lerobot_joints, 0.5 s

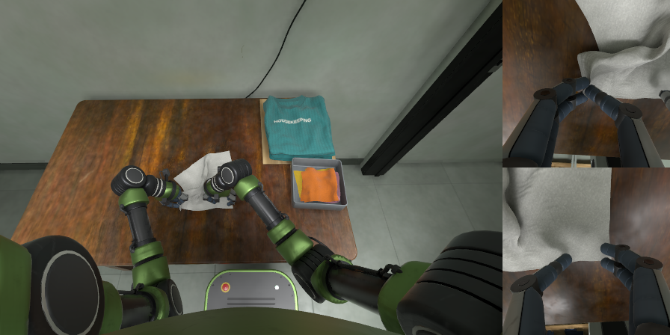R joints -38 9 89 32 -75 123, 426 114 30, 0 -1 -100, 4 -100 1, 40, tips 0 -29 145, 12 28 147, -12 28 147. L joints 23 -6 107 43 -107 82, 416 278 41, 6 -4 -100, 10 -99 4, 0, tips 0 7 145, 12 -5 147, -12 -4 147. Torso joints 620. Base. Head 0 60. Camera 99 1 859, 50 0 -87, 0 -100 0
{"right_j1.pos": -37.5, "right_j2.pos": 8.5, "right_j3.pos": 89.1, "right_j4.pos": 32.3, "right_j5.pos": -74.7, "right_j6.pos": 123.2, "right_grip.pos": 31, "right_thumb_x.pos": 0.0, "right_thumb_y.pos": -29.0, "right_thumb_z.pos": 145.5, "right_index_x.pos": 11.5, "right_index_y.pos": 27.9, "right_index_z.pos": 146.8, "right_middle_x.pos": -11.5, "right_middle_y.pos": 27.7, "right_middle_z.pos": 146.8, "left_j1.pos": 23.2, "left_j2.pos": -6.1, "left_j3.pos": 106.7, "left_j4.pos": 43.4, "left_j5.pos": -106.8, "left_j6.pos": 82.3, "left_grip.pos": 0, "left_thumb_x.pos": 0.0, "left_thumb_y.pos": 6.9, "left_thumb_z.pos": 145.2, "left_index_x.pos": 11.5, "left_index_y.pos": -4.6, "left_index_z.pos": 146.7, "left_middle_x.pos": -11.5, "left_middle_y.pos": -3.7, "left_middle_z.pos": 146.9, "t1.pos": 620.2, "forward.pos": 0.0, "left.pos": 0.0, "turn_left.pos": 0.0, "pan.pos": 0.0, "tilt.pos": 60.1}

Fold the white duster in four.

{"right_j1.pos": -37.6, "right_j2.pos": 8.4, "right_j3.pos": 86.9, "right_j4.pos": 32.7, "right_j5.pos": -72.7, "right_j6.pos": 121.8, "right_grip.pos": 32, "right_thumb_x.pos": 0.0, "right_thumb_y.pos": -29.5, "right_thumb_z.pos": 145.3, "right_index_x.pos": 11.5, "right_index_y.pos": 28.4, "right_index_z.pos": 146.4, "right_middle_x.pos": -11.5, "right_middle_y.pos": 27.5, "right_middle_z.pos": 146.7, "left_j1.pos": 23.3, "left_j2.pos": -6.1, "left_j3.pos": 106.7, "left_j4.pos": 43.4, "left_j5.pos": -106.8, "left_j6.pos": 82.3, "left_grip.pos": 0, "left_thumb_x.pos": 0.0, "left_thumb_y.pos": -5.0, "left_thumb_z.pos": 139.7, "left_index_x.pos": 11.5, "left_index_y.pos": 4.0, "left_index_z.pos": 142.8, "left_middle_x.pos": -11.5, "left_middle_y.pos": 6.4, "left_middle_z.pos": 142.3, "t1.pos": 620.2, "forward.pos": 0.1, "left.pos": 0.2, "turn_left.pos": 0.0, "pan.pos": 0.1, "tilt.pos": 60.1}
